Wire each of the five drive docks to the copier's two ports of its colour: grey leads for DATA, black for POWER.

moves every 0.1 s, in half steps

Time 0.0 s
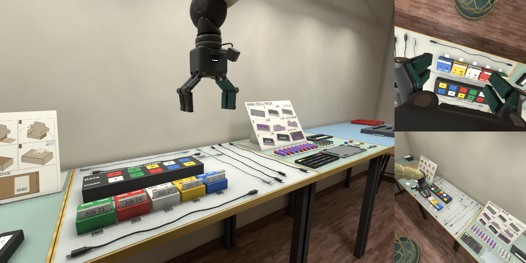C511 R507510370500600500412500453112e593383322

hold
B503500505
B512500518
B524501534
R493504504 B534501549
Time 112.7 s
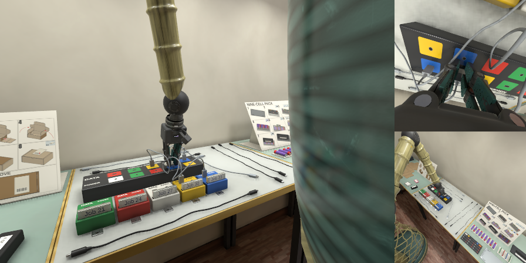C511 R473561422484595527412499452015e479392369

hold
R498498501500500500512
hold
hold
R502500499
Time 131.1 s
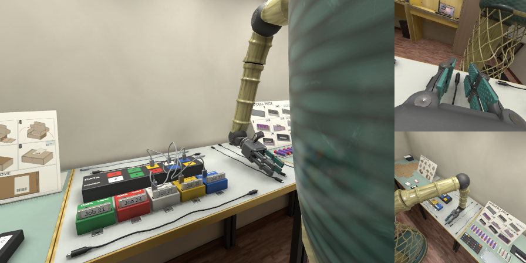C511 R571567413541531414410500457030e566433440

R499498498500500500491
R501500497
R500504496
R500506496
R500506496
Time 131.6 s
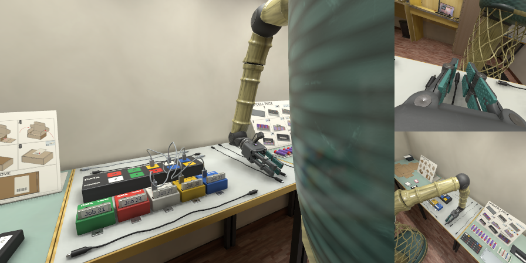C511 R571568412541531414410500457021e565433440

R502506495
R502508495
R502508495
R502506495
R501506493
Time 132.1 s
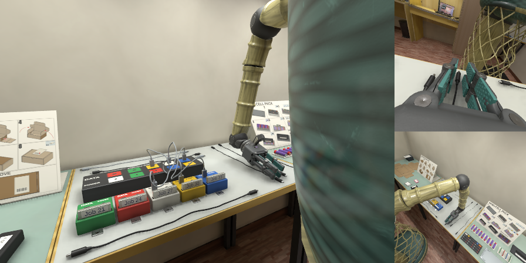C511 R571570411541531414410500457021e565435440

R501506493
R501508493
R503508494
R503508494
R500500500
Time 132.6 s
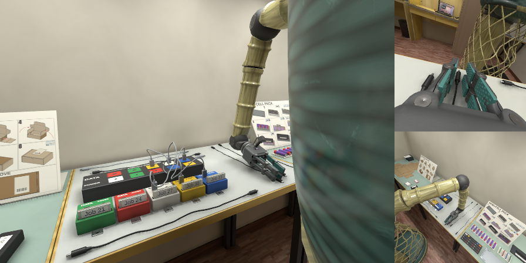C511 R571571410541530414410500457021e565436440

hold
hold
hold
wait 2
R501498497
R501498497500500500479
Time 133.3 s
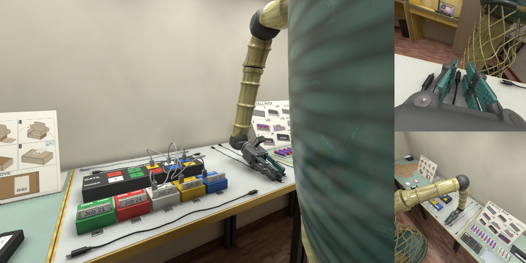C511 R571571410541531414410500457021e565436440

hold
hold
hold
R500498500
R500490500
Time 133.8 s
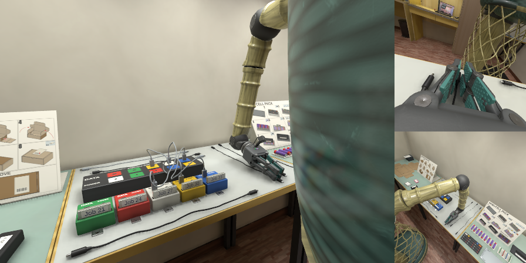C511 R572571410541531414410500457011e565436440

R499478498
R499460498
R500450500
R500466500
R499488498
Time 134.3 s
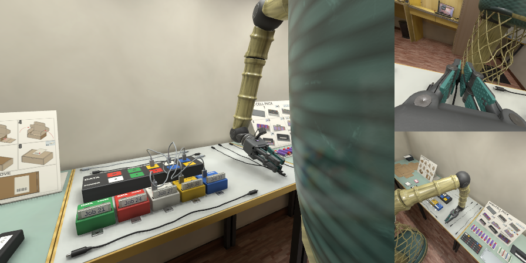C511 R571563410541531414410500457011e567428439

hold
R500500500
hold
R501496497
R499484498
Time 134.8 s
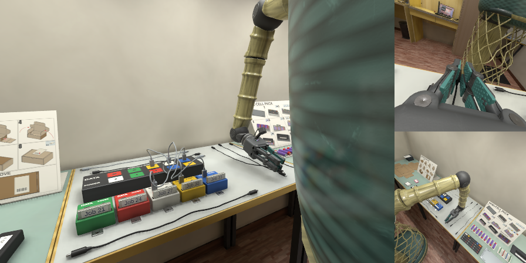C511 R572562410541530414410500457011e567428439

R497466499500498500500
R483438498500488500500e491442487
R465416494500476500500
R442426490500458500500
R423448485499444498500
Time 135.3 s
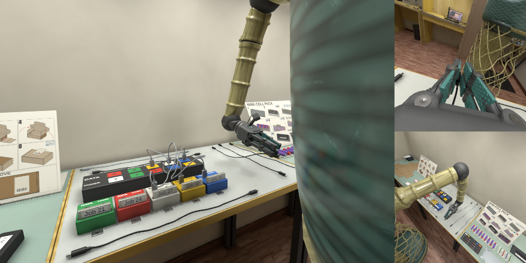C511 R565547410555532423419499442011e558413434

R412474484502436499500e353472452
R414492485506436506500e367476447
R422498483511436521500e395454441
R431498483517440536500e431426440
R440496485518444550500e472408445
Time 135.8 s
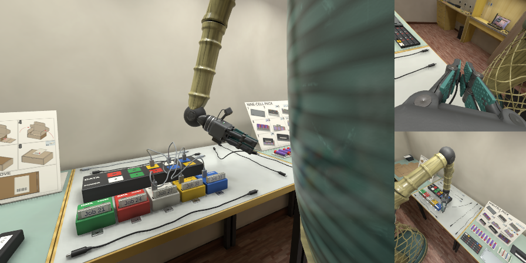C511 R544544406583546468465499406011e527401420

R448496487515450558500e505404454
R456500494509454563500e534408466
R461504499504456566500e555416475
R463506499498458567500e576430489
R464506501493460567500e590446501
